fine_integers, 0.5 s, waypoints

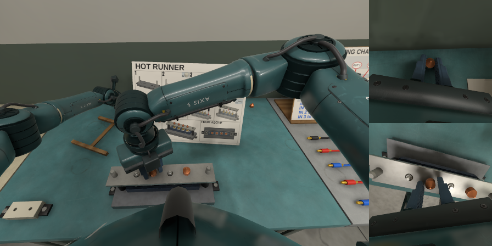R 314 77 120, 0 0 -100, 46 -89 0, 29. L 745 248 18, 69 -18 -70, -25 -97 0, 19. Base. Camera 110 -3 507, 70 -2 -71, -3 -100 0
31412,7707,12014,30513,7404,-48,2946,74493,24778,1825,27887,-3613,11656,1943,0,0,0

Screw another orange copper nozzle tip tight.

31410,7704,12011,30106,8884,10,45,74497,24776,1800,27886,-3611,11651,0,-14,3,0
